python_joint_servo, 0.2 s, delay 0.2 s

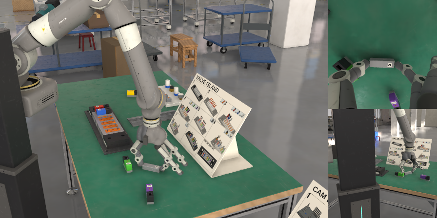R joints 66 50 -14 110 21 27 -20, 157 -484 27, 0 0 -100, 2 -100 0, 70, tips 0 -49 176, 30 125 157, 0 45 178, -30 125 157. Torso joints 865. Base. Camera -910 -951 809, 84 33 -42, 37 -93 0
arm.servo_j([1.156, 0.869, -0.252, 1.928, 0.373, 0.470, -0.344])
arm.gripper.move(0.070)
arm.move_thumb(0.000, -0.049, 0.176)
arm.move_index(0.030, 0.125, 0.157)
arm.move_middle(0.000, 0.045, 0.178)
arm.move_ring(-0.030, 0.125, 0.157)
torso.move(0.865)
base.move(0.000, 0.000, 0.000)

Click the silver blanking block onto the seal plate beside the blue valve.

arm.servo_j([1.159, 0.873, -0.248, 1.928, 0.378, 0.463, -0.345])
arm.gripper.move(0.049)
arm.move_thumb(0.000, -0.022, 0.170)
arm.move_index(0.030, 0.118, 0.163)
arm.move_middle(0.000, 0.005, 0.166)
arm.move_ring(-0.030, 0.119, 0.163)
